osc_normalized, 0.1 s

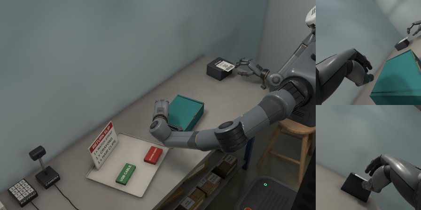R 493 -262 90, 87 7 -49, 49 -5 87, 26, tips 17 25 124, 25 68 125, 6 68 125, -15 69 121. L 579 327 141, 40 -53 -75, -44 60 -67, 14, tips 17 -32 123, 25 -62 124, 6 -62 125, -14 -62 121. Camera -163 1241 1165, 50 -58 -64, -78 -62 -4

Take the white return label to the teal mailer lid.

[0.001, 0.000, -0.002, 0.000, 0.000, 0.000, 0.44, 0.000, 0.000, 0.000, 0.000, 0.000, 0.000, 0.000, 0.000, 0.000, 0.000, 0.000, 0.000, 0.000, 0.002, 0.001, 0.000, 0.000, 0.000, 0.70, 0.000, 0.000, 0.000, 0.000, 0.000, 0.000, 0.000, 0.000, 0.000, 0.000, 0.000, 0.000]
